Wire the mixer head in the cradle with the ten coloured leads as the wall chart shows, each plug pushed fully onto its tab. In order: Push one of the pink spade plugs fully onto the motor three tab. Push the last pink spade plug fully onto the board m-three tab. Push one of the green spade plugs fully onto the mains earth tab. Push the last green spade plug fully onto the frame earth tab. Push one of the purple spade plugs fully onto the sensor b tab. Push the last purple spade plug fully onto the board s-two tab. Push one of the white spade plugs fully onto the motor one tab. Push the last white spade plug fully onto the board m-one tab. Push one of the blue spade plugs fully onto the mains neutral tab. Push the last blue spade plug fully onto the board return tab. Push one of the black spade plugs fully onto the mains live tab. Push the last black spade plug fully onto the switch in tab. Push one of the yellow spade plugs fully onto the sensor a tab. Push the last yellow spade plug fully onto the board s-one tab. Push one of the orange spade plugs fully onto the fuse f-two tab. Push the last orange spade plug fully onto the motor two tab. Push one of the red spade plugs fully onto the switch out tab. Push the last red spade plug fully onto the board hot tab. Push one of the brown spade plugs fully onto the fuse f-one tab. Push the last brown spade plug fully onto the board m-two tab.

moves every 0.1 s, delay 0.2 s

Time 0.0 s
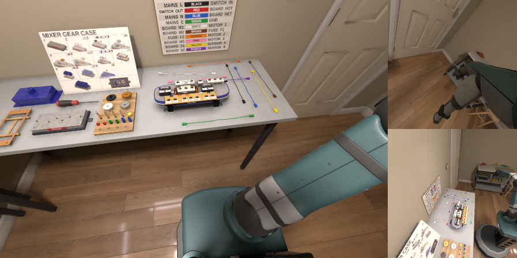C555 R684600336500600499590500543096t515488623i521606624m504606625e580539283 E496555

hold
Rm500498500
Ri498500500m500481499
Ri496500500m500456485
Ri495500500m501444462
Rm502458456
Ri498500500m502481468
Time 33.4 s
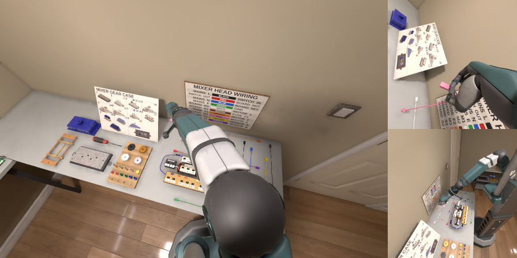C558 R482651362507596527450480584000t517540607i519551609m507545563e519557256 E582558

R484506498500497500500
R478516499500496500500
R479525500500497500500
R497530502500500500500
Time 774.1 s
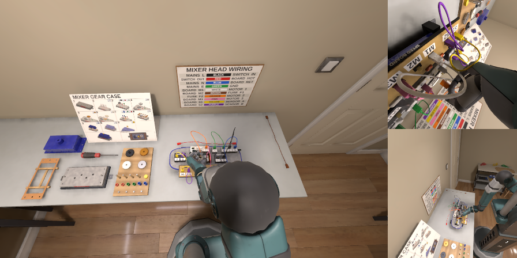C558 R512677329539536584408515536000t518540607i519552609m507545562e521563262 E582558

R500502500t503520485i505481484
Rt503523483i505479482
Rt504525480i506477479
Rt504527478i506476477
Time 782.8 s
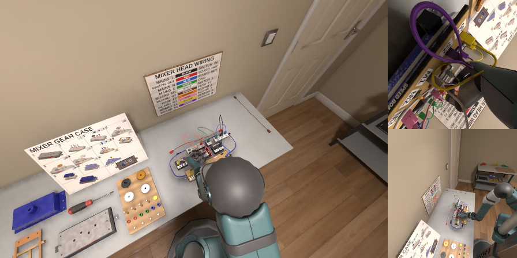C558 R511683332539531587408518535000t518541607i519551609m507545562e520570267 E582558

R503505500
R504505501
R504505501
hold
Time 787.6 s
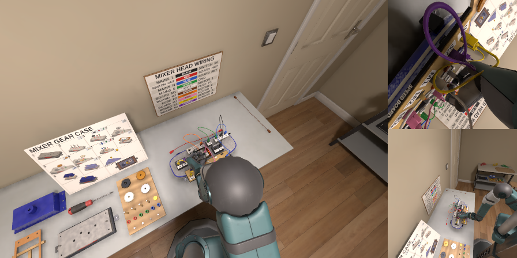C558 R512684332539532586408519535000t518540607i519551609m506546561e520570267 E582558

Rt502518488i504484487
Rt503520486i505481485
Rt502518488i504484487m500499502
Rt501507493i502494493m500498504
Rt500495498i500507498m500497507
R501501500t499490500i498512499m500499510
Rt498489502i496513500m500500510
Rt499493501i497510501m500502509
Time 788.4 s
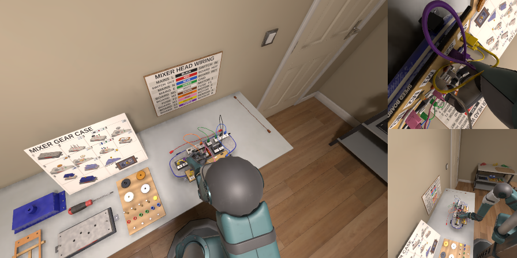C558 R511684332539532586408519535000t519538605i521554607m506543567e520570267 E582558

Rt500498500i499503501
Ri500499500
R500496500
R499488498
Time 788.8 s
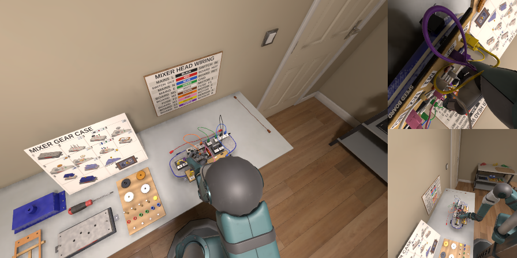C558 R512684332539532586408519535010t517530607i517566608m506544577e520570267 E582558

R499479495
R498470493500499501500m500500498
R497464492496502506500
R497460494489506513500
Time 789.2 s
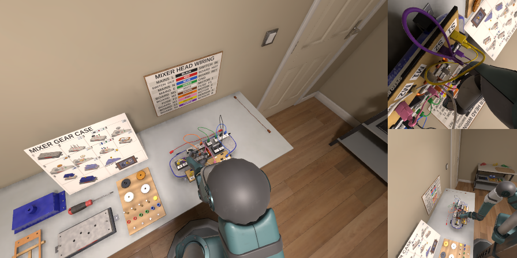C558 R511678330539532587408519534009t518530607i518564608m506544577e521566264 E582558

R498462496485511519500m500499498
R499468498484514523500m500499499
R500476500485516524500
R500482502486517524500
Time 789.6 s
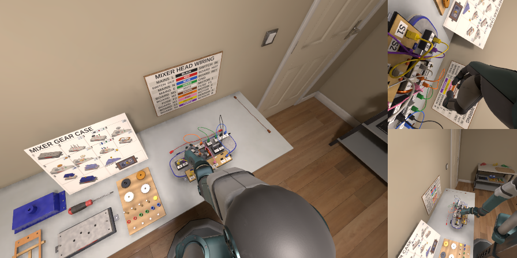C558 R510663328538553576410505542008t518530607i518564608m506544575e524549250 E582558

R501485502487517523500
R501486502488517521500
R501487502490516519500
R501488502491515518500
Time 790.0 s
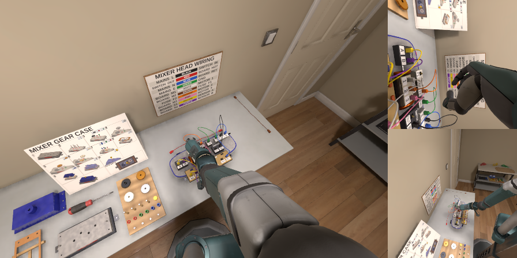C558 R510656327531579553424487564008t518530607i518564608m506543575e528541239 E582558

R501490502492514516500
R501492501493512513500
R501493501494510511500
R501494501495509509500
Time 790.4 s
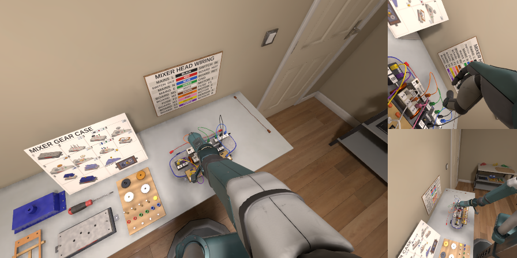C558 R510652327520591536445480581008t518530607i518564608m506543575e530538235 E582558

R501495500496507507500
R501497500497505505500
R501498500498503503500
hold
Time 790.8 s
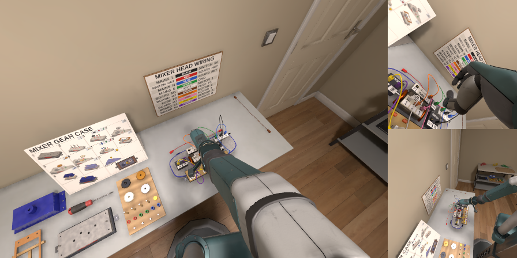C558 R509650327512595528457480588008t518530607i518564608m506543575e531537233 E582558

hold
hold
B502500502
B509500509
B518500519
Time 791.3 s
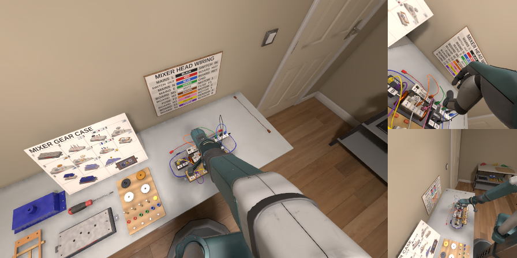C558 R510649327511596526459480589008t518530607i518564608m506543575e531537233 E582558

B528501529
R501500500 B537501538
B545502546
B552502553
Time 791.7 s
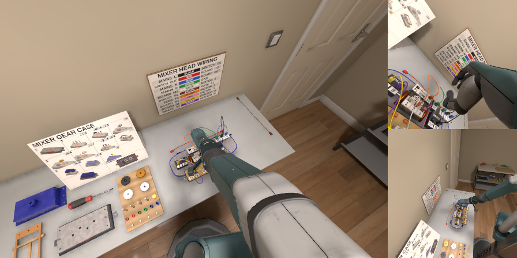C558 R510649327511596526459480589008t518530607i518564608m506543575e532537233 E582558

R500500500 B559503559
B564504564
B567504568
B569504569
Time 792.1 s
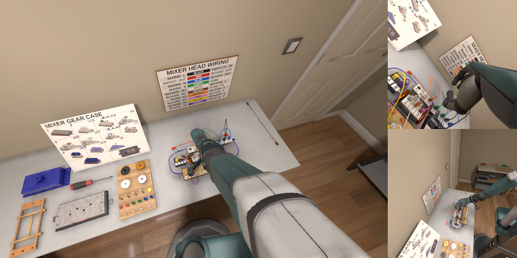C558 R510649327511596526459480589008t518530607i518564608m506543575e532537233 E582558

B570505571
B569505572
R499500500 B567505567
B564504563
